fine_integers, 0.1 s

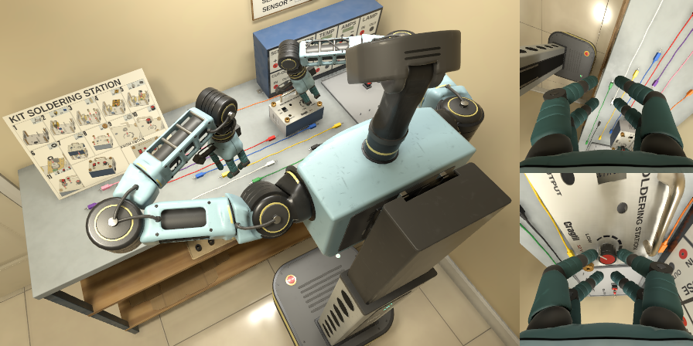R 520 -144 97, -2 -38 -92, 100 -6 0, 24, tips 19 -19 129, 19 22 130, -19 14 130, -19 -12 131. L 296 240 221, 0 0 -100, 94 34 0, 21, tips 18 18 131, 19 -19 131, -19 -19 131, -19 19 131. Base. Camera -211 353 963, 51 -20 -84, -43 -90 -5
52030,-14409,9722,20687,19490,-4070,2444,1893,-1876,12905,1857,2187,13018,-1857,1394,13007,-1857,-1195,13055,29563,23987,22093,-17997,-25723,46,2135,1847,1839,13144,1857,-1916,13092,-1857,-1876,13110,-1857,1851,13121,0,0,0

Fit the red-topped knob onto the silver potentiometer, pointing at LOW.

52044,-14431,9783,20695,19476,-4081,3633,1893,-2500,13114,1857,2555,13119,-1857,2432,13042,-1857,-2525,13089,29543,23960,22099,-17994,-25719,32,2137,1852,1837,13147,1857,-1867,13090,-1857,-1806,13142,-1857,1883,13130,-6,11,-3
